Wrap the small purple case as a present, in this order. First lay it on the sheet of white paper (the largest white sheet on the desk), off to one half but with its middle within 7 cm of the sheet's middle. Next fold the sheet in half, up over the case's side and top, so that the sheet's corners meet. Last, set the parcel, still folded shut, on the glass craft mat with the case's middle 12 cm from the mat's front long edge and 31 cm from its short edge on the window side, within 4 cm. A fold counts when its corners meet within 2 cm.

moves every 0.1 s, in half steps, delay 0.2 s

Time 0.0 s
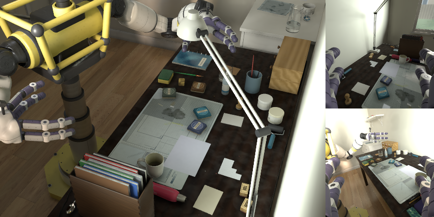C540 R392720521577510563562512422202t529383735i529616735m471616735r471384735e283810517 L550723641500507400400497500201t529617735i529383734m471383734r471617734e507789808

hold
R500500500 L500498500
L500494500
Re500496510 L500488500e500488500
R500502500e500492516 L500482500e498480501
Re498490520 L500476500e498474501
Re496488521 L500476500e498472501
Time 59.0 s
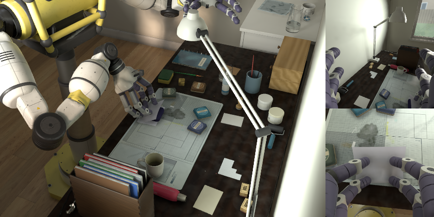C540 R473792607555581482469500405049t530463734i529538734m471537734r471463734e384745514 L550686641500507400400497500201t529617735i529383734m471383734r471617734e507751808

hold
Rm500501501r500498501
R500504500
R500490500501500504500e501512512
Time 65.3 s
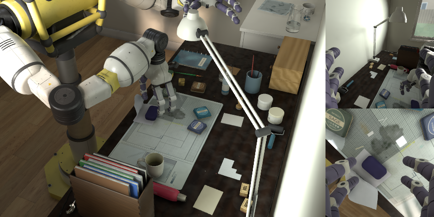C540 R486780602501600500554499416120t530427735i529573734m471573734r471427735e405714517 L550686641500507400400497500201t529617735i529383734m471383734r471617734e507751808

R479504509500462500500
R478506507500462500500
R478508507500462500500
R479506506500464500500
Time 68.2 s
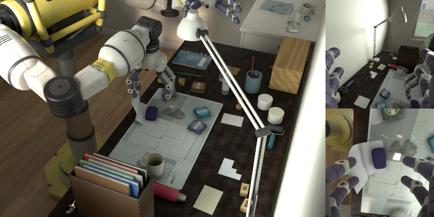C540 R480766604500600500597500476120t530427735i529573734m471573734r471427735e406702514 L550686641500507400400497500201t529617735i529383734m471383734r471617734e507751808

R537498486500496500500
R539498488
R533498490499498498500
R528498491499498498500e507488505
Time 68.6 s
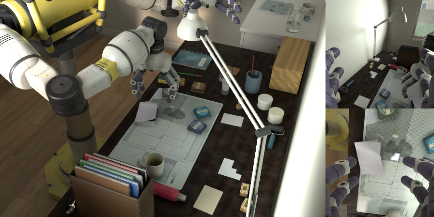C540 R488765601499600501598501478120t530427735i529573734m471573734r471427735e408701516 L550686641500507400400497500201t529617735i529383734m471383734r471617734e507751808

R518500494
hold
hold
hold
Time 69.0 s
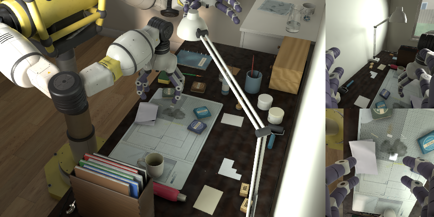C540 R491765600499600500598501479120t530427735i529573734m471573734r471427735e410699518 L550686641500507400400497500201t529617735i529383734m471383734r471617734e506751808

R478506504499496498500t500501500i500498500m500499500r500501500
R456516509500492500500i500499500
R438526515500490500500
R435532515500490500500
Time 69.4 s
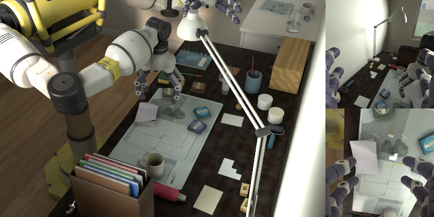C540 R487767601500600500598500481119t530428735i529572734m471573734r471427735e408701516 L550686641500507400400497500201t529617735i529383734m471383734r471617734e506751808

R443546514500492500500
R458560508501494502500
R477568503501496502500
R488568501e488532497
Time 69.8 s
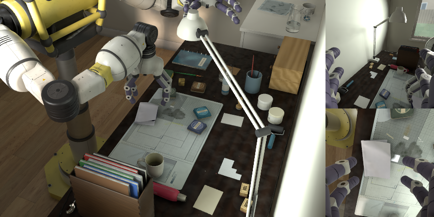C540 R475776604502600499599498487118t530428735i529572734m471573734r471428735e402707512 L550686641500507400400497500201t529617735i529383734m471383734r471617734e506751808

R496558501
R498546501
R500538500
R500536500
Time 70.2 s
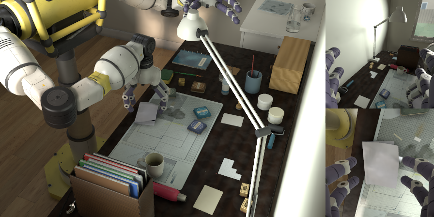C540 R474789604501600500599499488118t530428735i529572734m471573734r471428735e401713512 L550686641500507400400497500201t529617735i529383734m471383734r471617734e507751808

R500532500
R500530500t500506500i500494500m500494500r500506500
R499520498t500512500i500488500m500488500r500512500
R499506498500502497500t500512500i500488500m500488500r500512500
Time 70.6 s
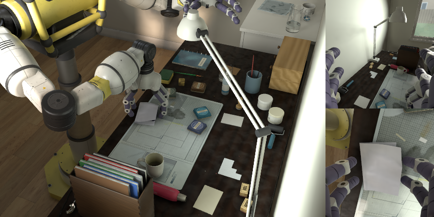C540 R474795604501600500599499488116t530429735i529571734m471571734r471429735e400717512 L550686641500507400400497500201t529617735i529383734m471383734r471617734e507751808

Rt500504500i500496500m500496500r500504500
R500500500500502500500t500509499i500487499m500487499r500513499
R503500498500502500500t500521496i500470495m500470495r500530495
R503500498500502500500t500532493i500455489m500455489r500546489
